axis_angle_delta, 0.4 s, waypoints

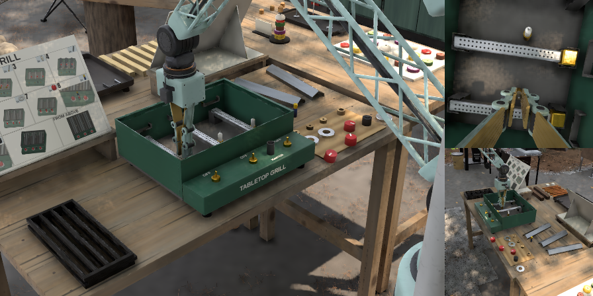R 900 15 85, 0 0 -100, -100 0 0, 11. Base. Camera -400 969 1043, 66 -55 -51, -65 -76 -2

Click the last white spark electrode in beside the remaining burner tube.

position: 0.0 0.0 0.5; gripper: 2.7
